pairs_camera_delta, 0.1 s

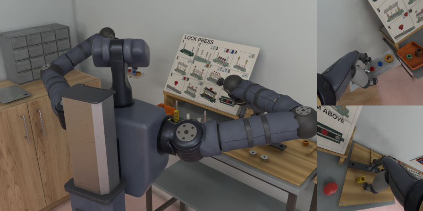R 357 77 1372, 1 91 42, 90 -19 39, 44, tips 15 17 124, 24 76 125, 6 76 125, -10 40 66, -21 39 60. L -149 -173 1725, 2 91 41, -70 31 -65, 49, tips 15 -14 125, 25 -79 126, 5 -79 125, -10 -42 56, -22 -42 51. Base. Camera 1561, -1 -91 -42

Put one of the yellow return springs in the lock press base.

R: position x=+0 y=+9 z=+3 thumb thumb_x=+0 thumb_y=+0 thumb_z=+0 middle middle_x=+0 middle_y=+0 middle_z=+0 ring ring_x=+0 ring_y=+0 ring_z=+0 little little_x=+0 little_y=+0 little_z=+0 | L: position x=+0 y=-1 z=-1 grip=-15 thumb thumb_x=+4 thumb_y=-43 thumb_z=-14 index index_x=-2 index_y=+23 index_z=-5 middle middle_x=+0 middle_y=+22 middle_z=-7 ring ring_x=+0 ring_y=+0 ring_z=+0 little little_x=+1 little_y=+1 little_z=+0 | base forward=+0 left=+0 turn_left=+0.0
